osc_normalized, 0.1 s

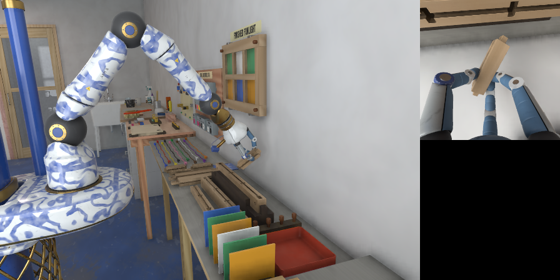R 657 18 975, 63 11 -77, 38 82 43, 9, tips 0 -27 145, 6 3 146, -4 3 145. Base. Camera 231 -914 1263, 27 94 -22, 96 -29 -4

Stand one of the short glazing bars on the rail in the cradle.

[-0.023, -0.023, 0.015, -0.058, -0.078, 0.061, 0.60, 0.000, 0.000, 0.000, 0.000, 0.000, 0.000, 0.000, 0.000, 0.000, 0.000, 0.000, 0.000]
